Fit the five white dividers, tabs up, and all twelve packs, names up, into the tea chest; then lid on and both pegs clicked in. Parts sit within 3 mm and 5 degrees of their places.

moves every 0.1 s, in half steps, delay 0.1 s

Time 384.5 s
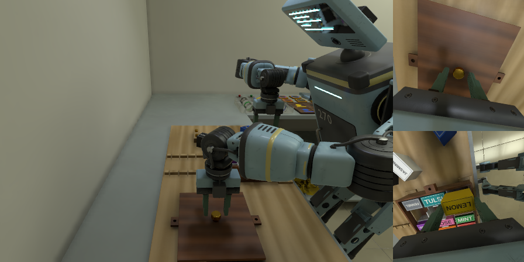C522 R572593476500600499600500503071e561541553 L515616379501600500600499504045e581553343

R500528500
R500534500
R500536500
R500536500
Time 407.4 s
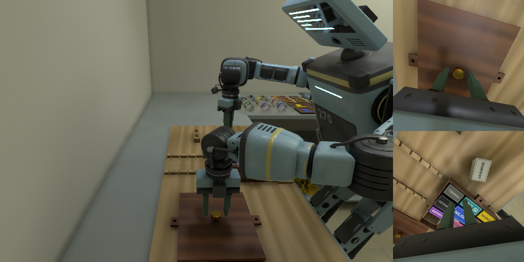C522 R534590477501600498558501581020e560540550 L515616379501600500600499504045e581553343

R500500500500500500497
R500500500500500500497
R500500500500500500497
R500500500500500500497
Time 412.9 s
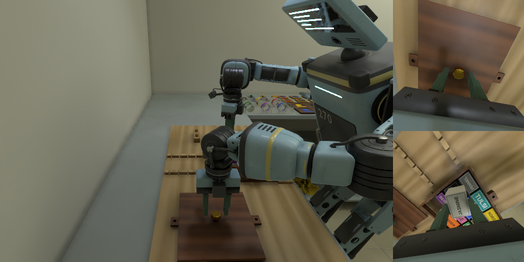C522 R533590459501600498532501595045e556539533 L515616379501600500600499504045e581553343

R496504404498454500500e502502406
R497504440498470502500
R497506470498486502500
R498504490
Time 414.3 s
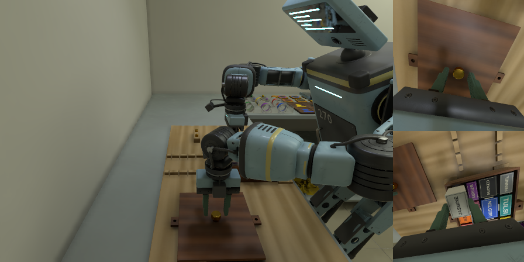C522 R532593437501600498497502600045e556541511 L515616379501600500600499504045e581553343

R500530500
R500534500
R500538500
R498536500
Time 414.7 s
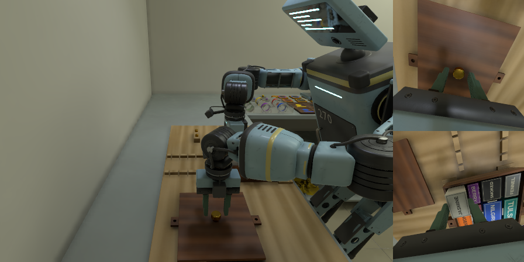C522 R532599437501600498496502600045e556544511 L515616379501600500600499504045e581553343

R500532500
R500524500
R500516500
R500508500
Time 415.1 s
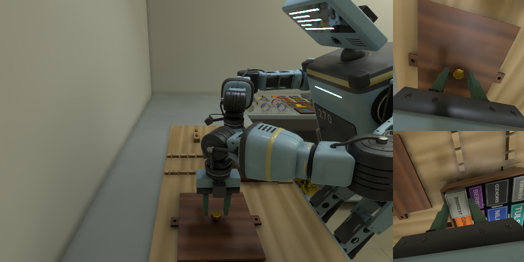C522 R532605437501600498497502600045e556548511 L515616379501600500600499504045e581553343

hold
hold
R500500500500500500506
hold
hold
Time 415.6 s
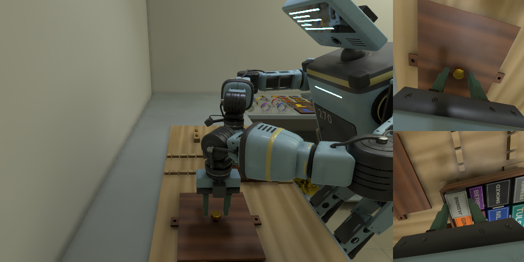C522 R532606437501600498496502600047e556549511 L515616379501600500600499504045e581553343

hold
R500498500
R500492500 L500504500
R500484500 L502508498
R500476500e500480500 L502516498
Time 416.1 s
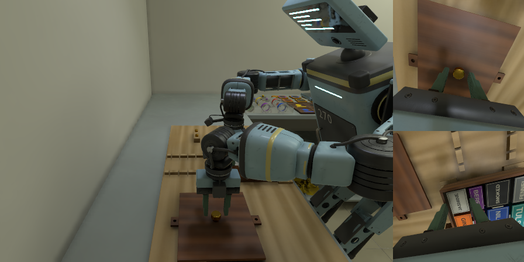C522 R532605437501600498496502600051e556549511 L515616379501600500600499504045e581553343

R500470500 L502520498500500500497
R500472498 L500518498
R500480500 L500514500500500500497
R500490500
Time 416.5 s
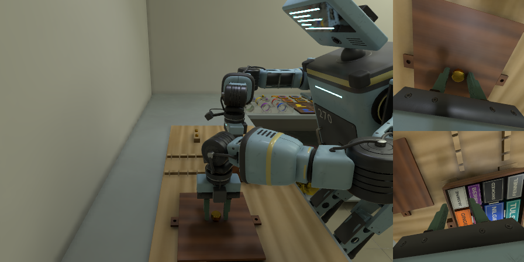C522 R532600437501600498496502600051e556545511 L515620379501600500600499504042e581554343

L500502500500500500497
hold
L500500500500500500497
hold
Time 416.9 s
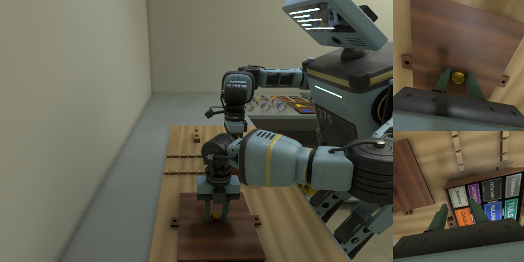C522 R532598437501600498496502600051e556544511 L515621379501600500600499504036e581555343

L500500500500500500497
hold
L500500500500500500497
hold
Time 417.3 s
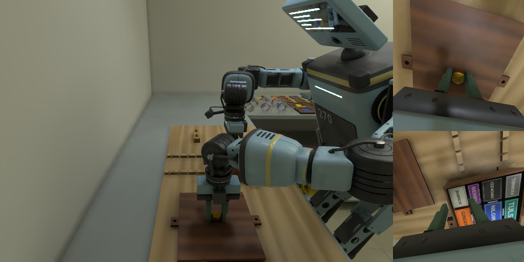C522 R532598437501600498496502600051e556544511 L515621379501600500600499504030e581555343

L500500500500500500497
R500500502 L500498500500500500490
R498500508 L500488500500500500490
R495500518500504500479 L500472500500498500490
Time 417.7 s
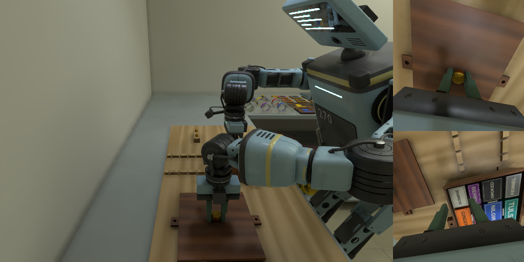C522 R532599437501600498496502600051e556544511 L515621379501600500600499504027e581555343

R486500543500508500500 L502446504500496500500
R477500571500512500500 L509424512500492500500
R468500597500514500500e498496584 L521416533500478500500
R465500613500518500500e504496596 L534420554500462500500
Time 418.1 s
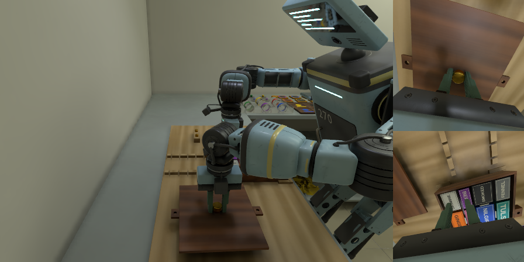C522 R529599446501600498502502600030e556545519 L516611380501600500600499508027e582551342

R462500620500520500500e510500599 L545440570500448500500
R462502620500520500500e514502593 L552458582500438500500e492478510
R461508618500518498500e518504585 L556482589500434498500e487488515
R461512618500518498500e523506577 L556496589500434498500e483496521
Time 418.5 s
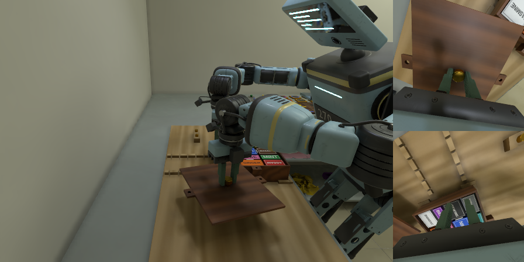C522 R521599471500600498516502599030e557544540 L524598394500600500590500543027e581546342

R460518620502518500500e525508573 L558504589500434500500e479500527
R462520620502518500500e525510567 L558504591500434500500e476500533
R463522618500520500500e527510559 L558504589502432500500e472502539
R461518618500520500500 L556500589502432500500e472500545
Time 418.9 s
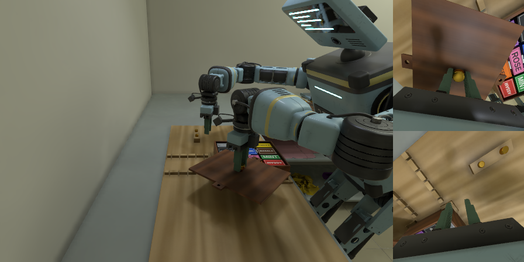C522 R513603496501600498529502596030e562546556 L537598413500600500559500581027e577545348

R463522616500518500500 L554504587500434498500e470502551
R463522612500518500500 L552504582500438498500e470502553
R470520593502514500500 L541502566500452500500e476500545
R479516569502510500500 L530502545502464500500e484500533
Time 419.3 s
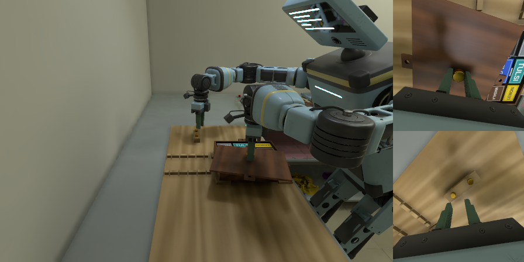C522 R504607521501600497542502591030e568548566 L548599432500600500514500599027e570546359

R486508537500506500500 L517500525502480500500
R493506516500504500500 L508502508500492500500
hold
R500500500
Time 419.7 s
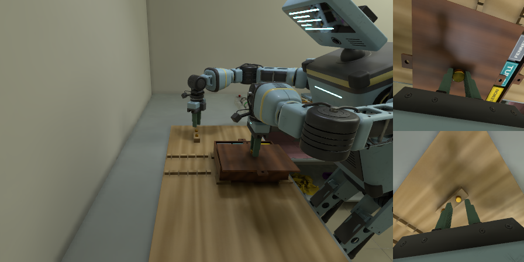C522 R501609531501600498547502588030e569549568 L552600439500600501497499600027e568546363

L500498500
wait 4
L500498508
L499498518
L496500534500500502500
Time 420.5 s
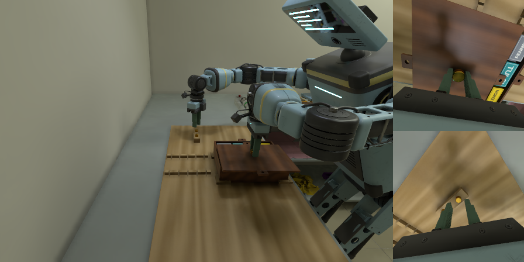C522 R501609531501600498547501588030e569549568 L552600439500600500497500600027e568546364

L496500546498498502500
L496502552498498502500
L496504552498500504500
L496504542
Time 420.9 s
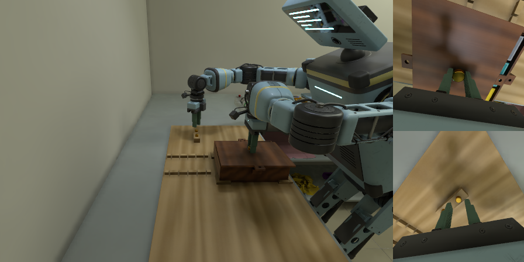C522 R501609531501600498547501588030e569549568 L551600448499600499495501600027e565546373

L499502530500500502500
L499500518
L500502508
L500506502
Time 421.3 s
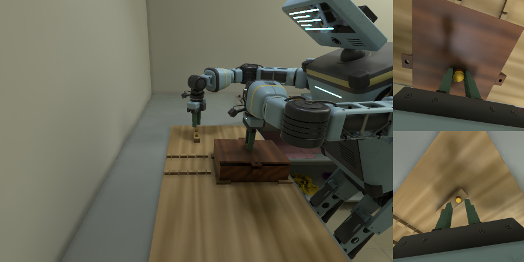C522 R501609531501600498547501588030e569549568 L551601455497600499496501600027e563547380

L500510500
L500510500
L502506502
L504504504
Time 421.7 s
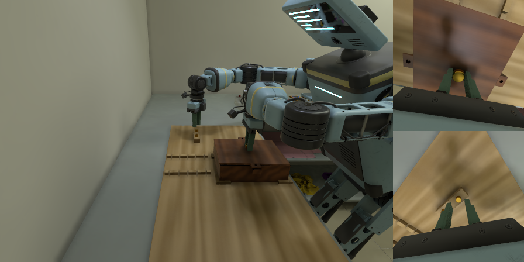C522 R501609531501600498547502588030e569549568 L551602455497600500496500600027e563547380

L506504506
L508504508
L506502508
L504504504502500498500
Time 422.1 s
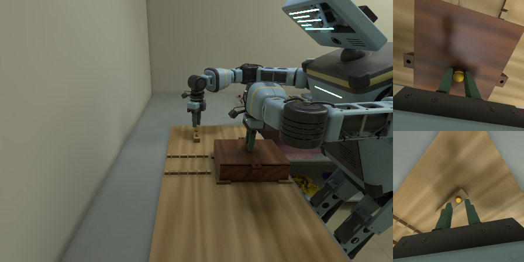C522 R501610531501600498547501588030e569549568 L552603456497600499495501600027e563548381

L504506504504500496500
L502506504504500496500
L502504502504500496500
L500506500
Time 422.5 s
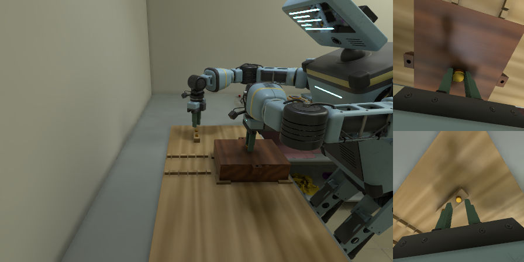C522 R501609531501600498547502588030e569549568 L552604456498600500495500600027e563548381

L498506500
L498508500
L498510500
hold
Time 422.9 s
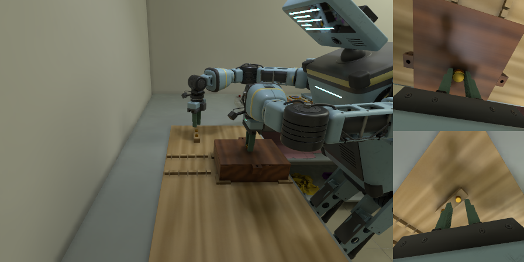C522 R501609531501600498547502588030e569549568 L552604456499600501495499600027e563549380

hold
L498500498
L498490496e500488494
L499476482e503480484
L502468464e507480468
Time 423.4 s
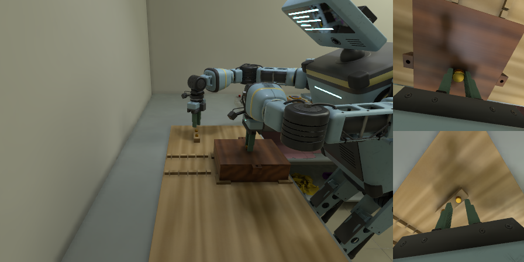C522 R501610531501600498547501588030e569549568 L551603456500600502495498600027e563548379

L503478436e517488445
L504496412e523496429
L504512406e521500441
L503518422488500497490e516502459
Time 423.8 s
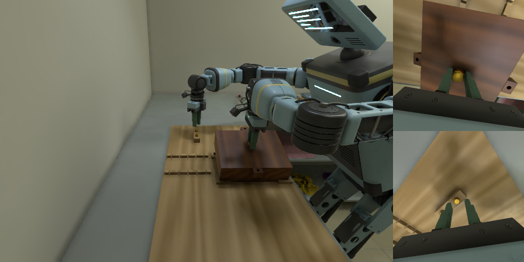C522 R501609532500600497547502588030e569549568 L552596447498600507496493600028e566546369

L503530442484500495490e509506476
L502538452482498495490
hold
hold
